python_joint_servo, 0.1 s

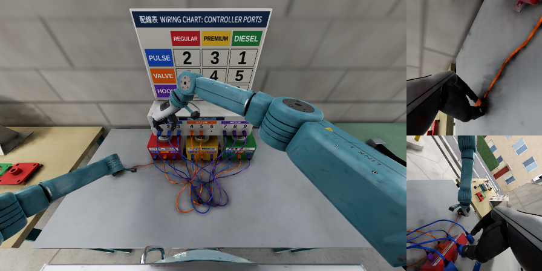R joints 87 -7 -83 49 104 -58 -55, 522 148 286, 17 8 -98, -17 98 5, 15, tips 17 26 124, 16 69 125, 7 44 69. L joints 41 49 -69 75 13 -64 65, 478 467 16, -17 39 -90, -92 -39 0, 4, tips 15 -33 125, 15 -60 126, 6 -44 74. Torso joints 405. Base. Head 0 46. Camera 119 -1 663, 70 0 -72, 0 -100 0
right.servo_j([1.514, -0.115, -1.448, 0.850, 1.814, -1.004, -0.961])
right.gripper.move(0.015)
right.move_thumb(0.017, 0.026, 0.124)
right.move_index(0.016, 0.069, 0.125)
right.move_middle(0.007, 0.044, 0.069)
left.servo_j([0.717, 0.850, -1.203, 1.313, 0.219, -1.114, 1.131])
left.gripper.move(0.004)
left.move_thumb(0.015, -0.033, 0.125)
left.move_index(0.015, -0.060, 0.126)
left.move_middle(0.006, -0.044, 0.074)
torso.move(0.405)
base.move(0.000, 0.000, 0.000)
head.move(0.000, 0.803)

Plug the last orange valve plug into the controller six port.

right.servo_j([1.540, -0.106, -1.482, 0.871, 1.855, -0.992, -0.947])
right.gripper.move(0.016)
right.move_thumb(0.016, 0.025, 0.124)
right.move_middle(0.007, 0.044, 0.071)
left.servo_j([0.716, 0.848, -1.204, 1.309, 0.222, -1.110, 1.130])
left.gripper.move(0.000)
left.move_thumb(0.016, -0.047, 0.120)
left.move_index(0.017, -0.045, 0.120)
left.move_middle(0.006, -0.044, 0.071)
